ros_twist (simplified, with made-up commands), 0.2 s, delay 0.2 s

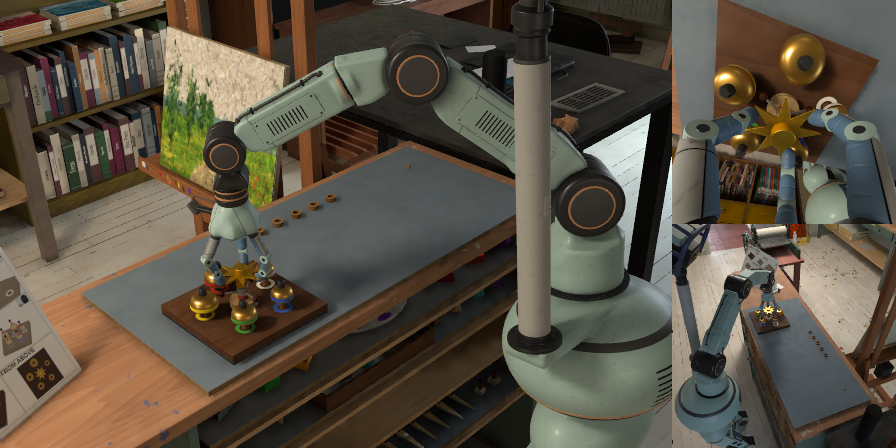R 406 446 1007, 0 -2 -100, -20 -98 2, 61, tips 0 -41 147, 32 20 147, -29 23 147. Base. Camera -750 1224 1877, 65 -58 -49, -67 -74 -3

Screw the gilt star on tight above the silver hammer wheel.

twist: {linear: {x: -0.004, y: -0.007, z: 0.144}, angular: {x: 0.00, y: 0.00, z: 0.00}}
gripper: {position: 0.085}
thumb: {thumb_x: 0.000, thumb_y: 0.000, thumb_z: 0.000}
index: {index_x: -0.006, index_y: -0.002, index_z: 0.002}
middle: {middle_x: 0.005, middle_y: -0.007, middle_z: 0.002}
cmd_vel: {linear: {x: 0.000, y: 0.000}, angular: {z: 0.00}}
